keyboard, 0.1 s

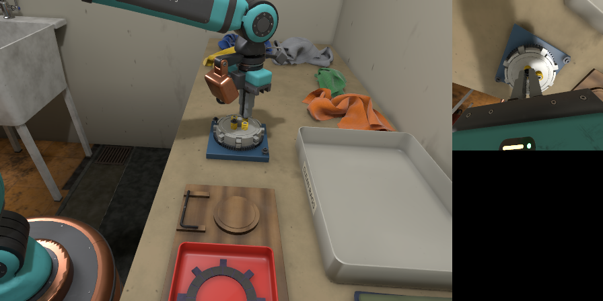R 65 366 649, 0 100 0, 61 0 -79, 8. Camera 460, 2 61 79, 100 -4 0

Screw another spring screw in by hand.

> x8
